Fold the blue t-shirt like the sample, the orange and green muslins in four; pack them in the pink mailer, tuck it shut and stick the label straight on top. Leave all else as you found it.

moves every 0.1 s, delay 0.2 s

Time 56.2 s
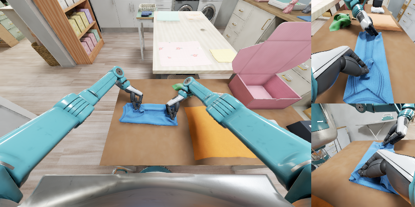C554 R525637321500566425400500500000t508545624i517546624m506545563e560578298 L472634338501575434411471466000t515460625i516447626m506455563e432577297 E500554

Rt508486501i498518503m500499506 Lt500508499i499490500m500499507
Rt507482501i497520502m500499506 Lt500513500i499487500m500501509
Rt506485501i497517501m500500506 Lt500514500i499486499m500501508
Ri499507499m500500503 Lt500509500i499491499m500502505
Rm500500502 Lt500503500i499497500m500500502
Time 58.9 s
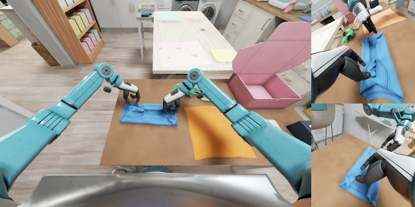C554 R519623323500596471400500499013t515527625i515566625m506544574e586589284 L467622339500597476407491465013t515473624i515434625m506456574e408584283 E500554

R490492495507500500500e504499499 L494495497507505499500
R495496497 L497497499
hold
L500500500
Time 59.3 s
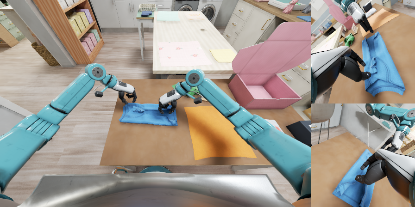C554 R514619321500599485400500500013t515527625i515566625m506544574e587589284 L464619338500600490404497472013t515473624i515434625m506456574e403584280 E500554

hold
hold
R499501500 L502502497501502500500
R498501500 L505504494502505500500
R497501500501500500500 L509507491503508500500
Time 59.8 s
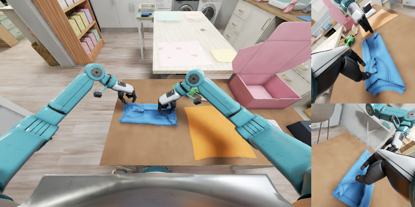C554 R514619321500599484400500500013t515527625i515566625m506544574e587589284 L464619338500600491404498474013t515473624i515434625m506456574e403584280 E500554

R496501500 L512508489504510499500
R496502499501500500500 L513510487504512499500
R495502499502500500500 L513512487504512499500
R495502499503500500500 L512513489503510500500
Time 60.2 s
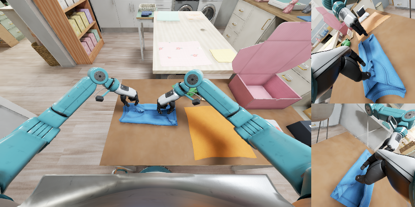C554 R512620321500599486400500500013t515527625i515566625m506544574e586589284 L469623333500600496401499489013t515473624i515434625m506456574e404586279 E500554

R495501499503500500500 L510514491503508500500
R496501499503500500500 L507514494502505500500
R496501498504500500500 L505515498
R497502498506500500500 L503516500
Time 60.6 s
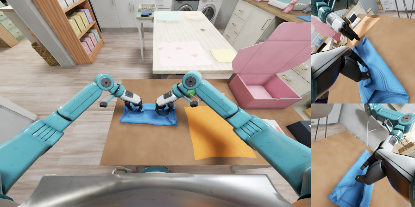C554 R510620321500599490400500500013t515527625i515566625m506544574e586590283 L473628330500600500400500499013t515473624i515434625m506456574e406589277 E500554

R497502498507500501500 L503517501
R498501498506500500500 L502513502
R498501498504500500500 L501508503
R498501499 L500503507
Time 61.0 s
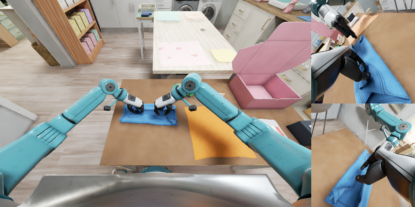C554 R509621320500600499400500500013t515527625i515566625m506544574e587591281 L474635330500600500400500499013t515473624i515434625m506456574e408591277 E500554

R498501499 L500500513
R498501500 L500500518
R498502500 L500500520
R498502500 L500500521
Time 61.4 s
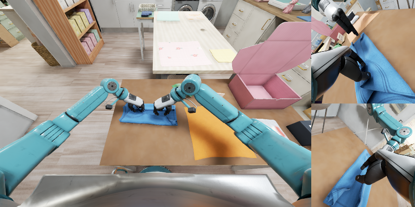C554 R508621320500600500400500500013t515527625i515566625m506544574e587592281 L474636335500600500400500499013t515473624i515434625m506456574e411590280 E500554

R498502499 L500499521
R497502500 L500499522
R495502500 L500499523
R494502500 L500499519
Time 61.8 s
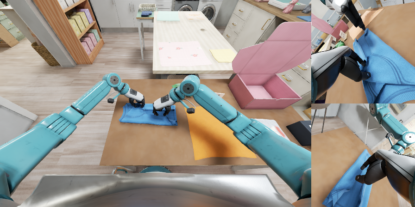C554 R507622320500600500400500500013t515527625i515566625m506544574e586592281 L474635345500600500400500499013t515473624i515434625m506456574e416587285 E500554

R494502500 L500498513
R492503500 L496496507
R489503500 L491494503
R486503500 L484492500
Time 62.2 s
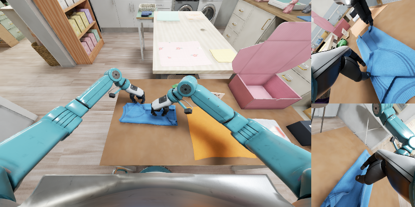C554 R504623320500600500400500500013t515527625i515566625m506544574e584592281 L473634350500600500400500499013t515473624i515434625m506456574e420584289 E500554

R484503500 L480489500
R483503500 L477488500
R484503500 L478488500
R487503500 L482491500
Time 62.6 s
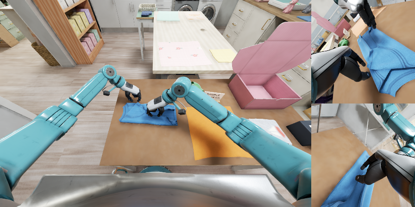C554 R498625320500600500400500500013t515527625i515566625m506544574e579593283 L466630350500600500400500499013t515473624i515434625m506456574e415583288 E500554

R491502500 L487494500
L493496500
hold
R500500500
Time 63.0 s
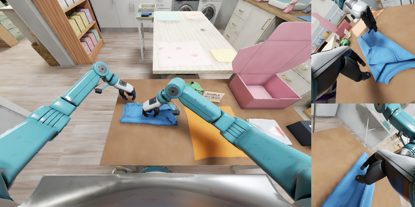C554 R494625320500600500400500500013t515527625i515566625m506544574e575593284 L460627350500600500400500499013t515473624i515434625m506456574e411582287 E500554

hold
hold
R494500500t500504500i500496500 L499500500t500495500i500504500
R487500500t500506498i500496499m500500499 L497500500
R479500500t500503500i500499500m499500500 L494501499t500498500i500501500
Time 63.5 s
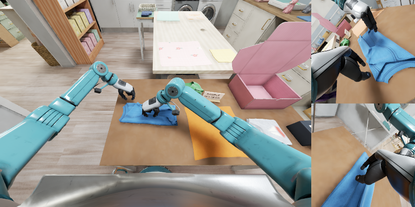C554 R493625320500600500400500500012t515528625i515566625m506544574e575593284 L460627350500600500400500499012t515472624i515434625m506456574e411581287 E500554

R473501500t500503499i500498499 L493501499500501500500t501492498i501507498m500500498
R468501501t501509498i501492498m500500498 L493501499t500498500i500501500m500501500
R466501501t500499500i500501500m501500500 L493501499t501493498i501507498m500500498e494497499
R466502500t501505499i501496499m500500499 L493502498t501490497i502510497m500500497
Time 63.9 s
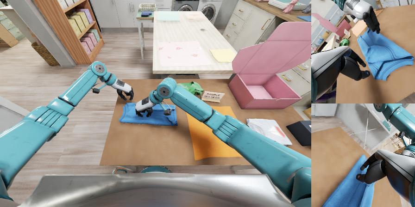C554 R481626320500600500400500500001t516536623i516559624m506544573e565593286 L457628350500600500400500500003t515466624i516440624m506457574e410581287 E500554

R467503500t499495502i499504502m500500501 L493501499t499503501i499498501m500500501
R468503501t500502500i500499500e475491506 L495502499t499506502m500500502
R470503500t501508498i501493498m500500498e478487509 L495503499
R473504500t500497500i500501500m500500501e481486509 L496503500
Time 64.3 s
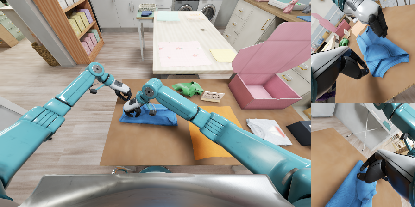C554 R467627320500600500400500500003t515535624i516561625m506544574e553590288 L454628349500600500400500500004t515466624i516439625m506456574e408581286 E500554

R474505500e481486507 L497503500i500499500
R475506500e481487506 L498504500t500501500
R477507500i499502501e481488505 L498506499
R481512500e484490503 L499510500
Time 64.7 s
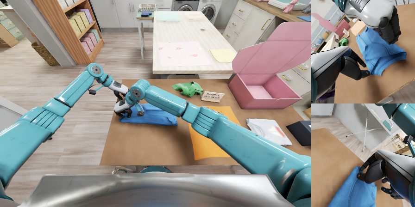C554 R457629320500600500400500500006t515532624i516562625m506544574e545584291 L453630349500600500400500500006t515468625i515438625m506456574e408581286 E500554

R486516500e486492501 L500514500
R490515500e489495499 L501514500
R493511500e491497499 L500511500
R497506501 L500506500
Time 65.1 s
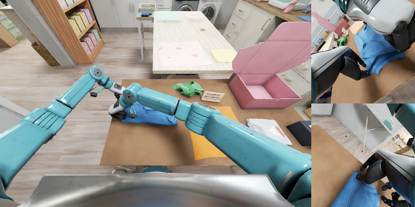C554 R450635320500600500400500500007t515531624i515562625m506544574e538580292 L453635349500600500400500500007t515469625i516438625m506456574e409582285 E500554

R499502500
hold
R500500500
hold
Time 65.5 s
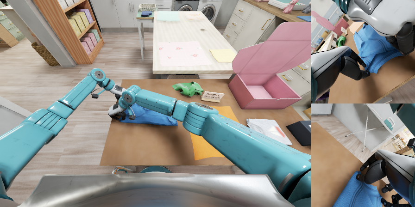C554 R449636320500600500400500500007t515531624i515562625m506544574e537580292 L453636349500600500400500500007t515469625i516438625m506456574e409583285 E500554

R500501500 L500502500
R501503500 L500504500
R501505501 L500505500
R502506501 L500505500
R501505500 L500505500
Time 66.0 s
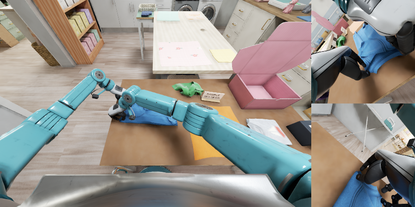C554 R450637320500600500400500500007t515531624i515562625m506544574e537581291 L453637349500600500400500500007t515469625i516438625m506456574e410583285 E500554

R501504500 L500504500
R500503500 L500503500
R500503500 L500503500
R500504500 L500503500
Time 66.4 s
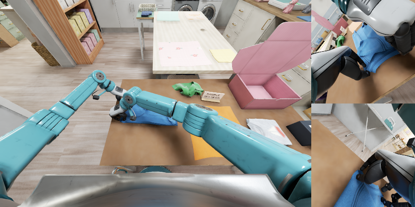C554 R450639320500600500400500500007t515531624i515562625m506544574e537581291 L453639349500600500400500500007t515469625i516438625m506456574e410584285 E500554

hold
Rt500500501
L499503500i499498501
R501503500
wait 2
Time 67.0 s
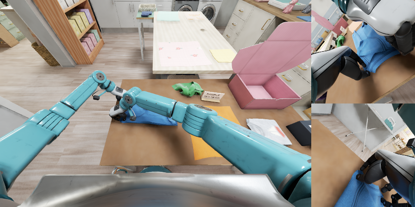C554 R450639320500600500400500500007t515531625i515562625m506544574e537581291 L453639349500600500400500500006t515469625i515439625m506456574e410584286 E500554

hold
Rt500506500i501495500 Lt500494500i500505500
R501503501 Li501505500
Rt500507500i500495500 Li501506500
R500503500500500500500t500507499i500495500 L499503500t500495500i501506500
R500503500t500507499i500495500 Lt500495500i501506500
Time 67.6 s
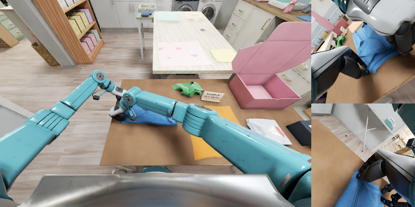C554 R450639320500600500400500500000t515535625i516558626m506544574e537581291 L453639349500600500400500500000t515463625i516442626m506456574e410584285 E500554

Rt501507500i501494500 Lt500495500i501507499
Rt501506500i501494499 Lt500494500i501508498
Rt501506500i501494499 Lt500494500
Rt500503498i500497499 Lt500494499
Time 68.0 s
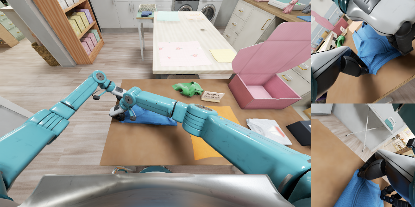C554 R450639320500600500400500500000t515541626i517552626m506544574e537581291 L453639349500600500400500500000t515459625i517448626m506456574e410584285 E500554

Rt502513495i502489496m500500498 Lt501493497i501507498
Rt503525490i504478490m500500497 L499503500t502481493i503518493m500500497
Rt504533487i506473486m500500497 Lt503472488i505527487
Ri505474486m500500497 Lt503470487i505529485m500500497
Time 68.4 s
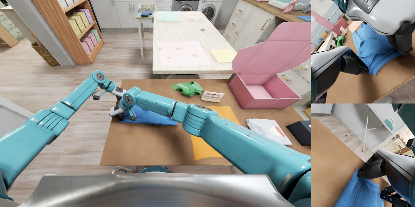C554 R450639320500600500400500500000t514540625i517549625m506544573e537581291 L453639349500600500400500500000t515458625i517449626m506456574e410584285 E500554

Rm500500497 Lm500500497
Rt506532487i505474486m500500497 Lm500500497
Rm500500497 L499503500m500500497
Rt507531487m500500497 Lm500500497
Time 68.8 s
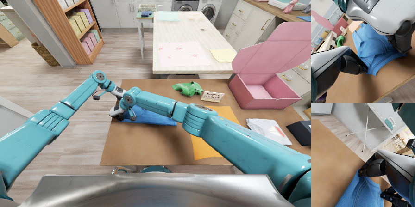C554 R450639320500600500400500500000t511543625i517549625m506544569e537581291 L453639349500600500400500500000t511456625i518451625m506456569e410584285 E500554

R500503501m500500497 Lm500500497
Rm500500497 Lm500500497
Rm500500497 Lm500500497
Rm500500497 L499504500
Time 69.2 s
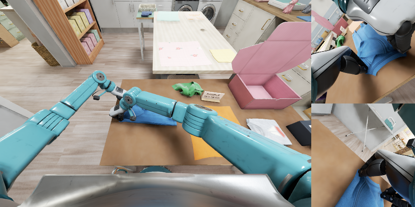C554 R450639320500600500400500499000t510543625i518549625m506545565e537581291 L453639349500600500400500500000t511456625i518451625m506456564e410584285 E500554

R501504501 Lm500499498
Rm500500497
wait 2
R500501501 L498501500
R500498501e501496504 L497498500
R499494501e501493506 L497493500
R498490500e501491507 L497489500
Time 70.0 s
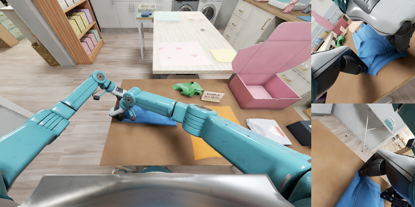C554 R450639320500600500400500500000t510543625i518549625m506545563e537580292 L453639349500600500400500500000t511456625i518451625m506455563e410584285 E500554

R496486499e500488508 L496485500499500500500
R495484500e499486509 L494484500
R495484500e498484509 L494483500
R494484499e497484508 L493484500
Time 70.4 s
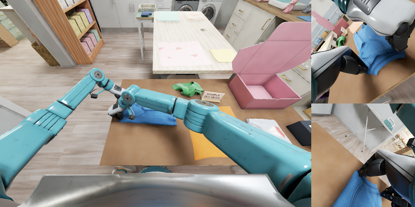C554 R449633320500600500400500500000t510543625i518549625m506545563e537576295 L451633349500600499400500500000t510456624i518451625m506455563e408582285 E500554

R494486499t505500499i499502500m500499502e496487506 L493485500t505501500i499499500m500501501
R494488499m500499505e496492503 L494488499m500501505
R496491499m500499507 L495491499t505493498i501506498m500501506
R497493499t504520492i503481492m500500502 L496494499t503486495i502513495m500499499
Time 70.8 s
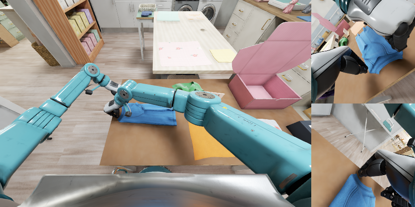C554 R446628320500600500400500500000t512542625i517551625m506545564e536570297 L448628349500600499400500500000t512458625i517449626m506455564e405580285 E500554

Rt503514495i502487495m500500497 Lt502492497i501508498m500500497
Rt502506499i500495499m500500497 Lt502497498i501503499m500500497
Rt503504499i500497499m500500497 Lm500501502
Rt503504498m501500500 Lt502496498m500500503
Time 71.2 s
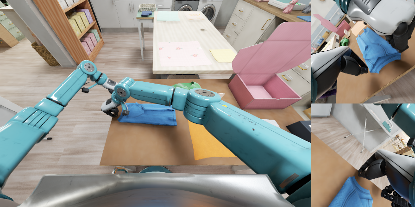C554 R445626320500600500400500500000t512542624i517550625m506544567e536569297 L447626348500600499400500500000t513458625i517449626m506456565e404579285 E500554

Rt503503498i501499499m500500502 Lm500500503
Rt502501499i500502501m500499505
Ri500503501m500499506
Rt502503499i500502500m500500505
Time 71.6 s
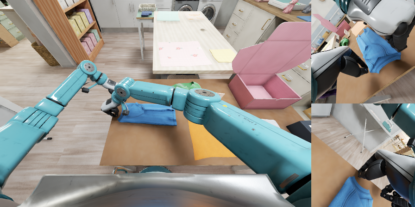C554 R445626320500600500400500500000t513539625i518549625m507544567e536570297 L447626348500600499400500500000t513459624i518448626m506456567e404579285 E500554

Rt502506498i500498499m500500502
Ri501497499m500500499
R502501501t502503499i500502500m500500499 L502501500t501499499i501500500m500500501
R504502501t501494500i499512502m500500501 L505502500t501509500i499491501m500500504
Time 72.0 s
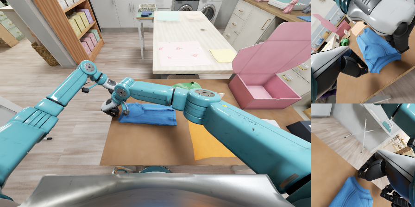C554 R445626320500600500400500500000t513539624i518549625m506543572e536570297 L447626348500600499400500500000t513459624i518448626m506456568e404579285 E500554

R507503502t501485500i499518501m500500503 L509504500t501517500i499481501m500500506
R510505502499500499500t501484500i498520502 L512506500501499500500t501517500i498482500
R511508502i498517500 L513508500i498489499m500500503
R511511502t500495500i498507499 L513510500t500504500
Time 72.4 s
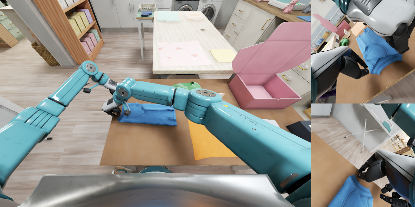C554 R448627320500600500400500500010t514528624i517563627m507543574e538570298 L451627349500600500400500500012t514472624i517433627m506456573e406580285 E500554

R509512502 L511512500
R506513501t501501500 L507513501
R503513501 L502513500
R501513500 L500513500
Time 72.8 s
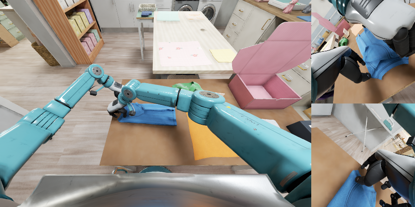C554 R452631321501600499400501500019t514523624i515570626m507543574e541573297 L455631349500600500400500499018t514476624i516430626m506456574e409582285 E500554

R500511500 L500511500
R500508500 L500508500
R500505500 L500505500
Lt501499500
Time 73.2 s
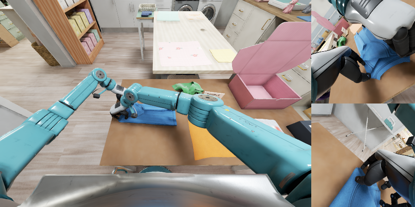C554 R452637321501600499400501500018t515524624i515570626m507543574e540575296 L455637349500600500400500499018t514476624i516430626m506456574e410584285 E500554

hold
Li499501500
Ri500499499
Li500501500
hold
R499502500 L500502500
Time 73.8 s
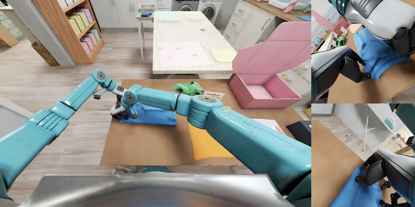C554 R452637321501600499400501500017t515524624i515569625m507543574e540575296 L455637349500600500400500499017t515475624i515431626m506456574e410584285 E500554

R500504500 L500504500
R500505500 L500505500
R500504500 L500504500
R500503500 L500503500
R500504500t500502500i500499500 L500503500
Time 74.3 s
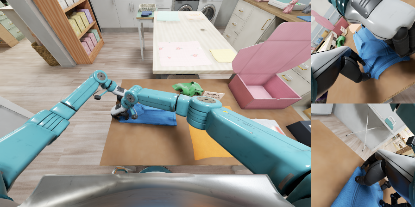C554 R452639321501600499400501500017t515524624i515569625m507543574e539576295 L455639349500600500400500499017t515475624i515431626m506456574e411584285 E500554

R500504500t500506499i500495499m500500499 L500503500
R500504500t501511498i501491498m500500497 L500503500
Ri501491498
Ri501495499m500500497 L499503500500500500500i499500500
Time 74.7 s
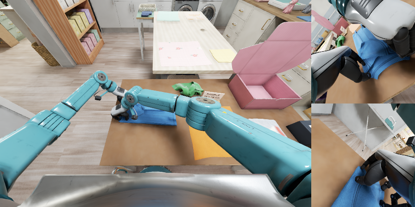C554 R452639321501600499400501500014t515526624i516566625m507543573e539576295 L455639349500600500400500499017t515475624i515431625m506456574e411584285 E500554

Rt500502500i500500501m500500497
Rt500499501i500503501m500500497 L499504500
Rt500498501i499503501m500500497
Rm500501498
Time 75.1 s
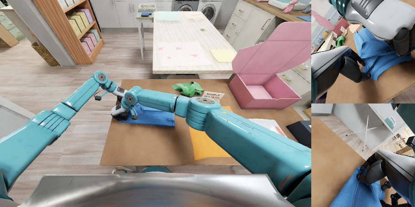C554 R452639321501600499400501499004t516533623i516561624m507543569e539576295 L455639349501600500400501499017t515475624i515432625m506456574e411585285 E500554

Rm500501500 L499503500
R501504500t500498501m500500502 Li500499500
Ri500501501m500500503
Rt500501500i500499500m500500503 Lt500497500i500503500
Rt501506498i501492498m500500501
Rt501513496i502486495m500500498 L499504500t500497500i500504500
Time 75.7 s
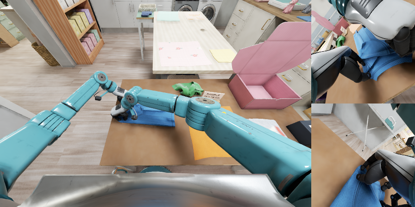C554 R452639321501600499400501499007t515532624i516564625m507544569e539576295 L455639349501600501400501499017t515475624i515432625m506456574e411585285 E500554

Rt501515495i502485495m500500497 Lt500497500i500504500
Rm500500497 Lt500497500i501504500
Rm500500497 Li501504500
Rm500500497 Lt500497500i501505500
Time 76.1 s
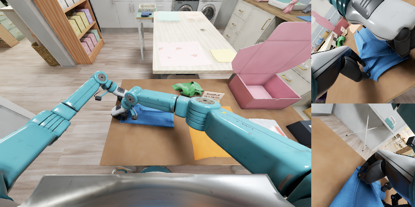C554 R452640321501600499400501499000t516539621i517554622m507544568e539577295 L456639349501600501400501499011t515472624i515435625m506456574e411585285 E500554

Rt501510497i501492497m500500497
R500504501 Lt499497500i500505500
Ri501491497m500501498 L498504500t499497501i500505500
Rt501511497 Li500506500
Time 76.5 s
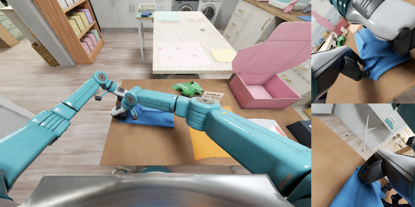C554 R452640321501600499400501499000t516539622i517554622m507544564e539577295 L456639349501600501400501499007t516469624i516438626m506456574e411585285 E500554

R501504500i502490497 L497504500t500496500i501506500
Lt500494500i501507500
Rt502512496i502489496 Lt500494499i501508499
R501504501 Lt500494500i500503499
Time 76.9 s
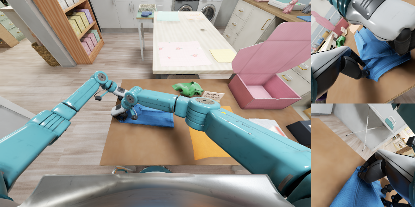C554 R452640321501600499400501499000t515540622i517554623m507545563e539577295 L456639349501600501400501499002t515466625i516442626m506456574e411585285 E500554

Rt501513495i501488495 L498504500t500494500
Lt500494500
R501504500 Lt500492499
hold
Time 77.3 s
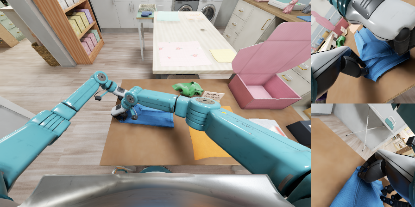C554 R452640321501600499400501499000t515540622i517554623m507545563e539577295 L456639349501600501400501499000t515461625i516444626m506456574e411585285 E500554

Lt501493498i501508498
Lt502487495i503516495m500500497
Lt502480491i504522491
Lt502479491i504522491m500500497
Lm500500497
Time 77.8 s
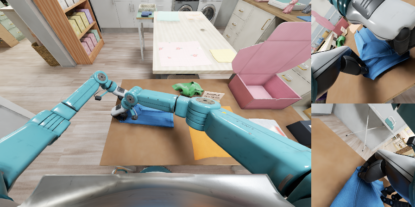C554 R452640321501600499400501499000t515540622i517554623m507545563e539577295 L455639349501600501400501499000t515459625i517445626m506456572e411585285 E500554

Lm500500497
Lm500500497
Lm500500497
Lm500500497
Lm500500497
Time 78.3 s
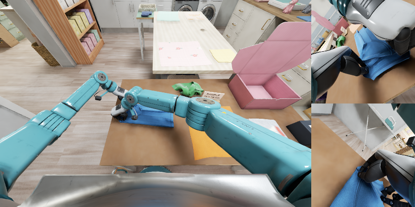C554 R452640321501600499400501499000t515540622i517554623m507545563e539577295 L456639349501600501400501499000t515460625i516445626m506456567e411585285 E500554

Lm500500497
Lm500500497
Lm500499498
hold
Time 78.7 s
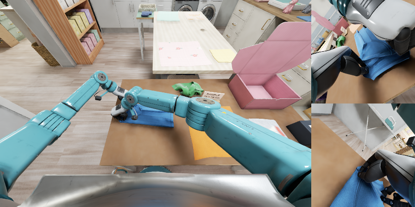C554 R452640321501600499400501499000t515540622i517554623m507545563e539577295 L456639349501600501400501499000t515460625i516445626m507455563e411585285 E500554

Lm500499499
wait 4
R501501501 L498502500
R500498501 L498499500
R499493501501501500500 L497494500
R499488500 L497489500499501501500
R498484499500500501500 L497485500
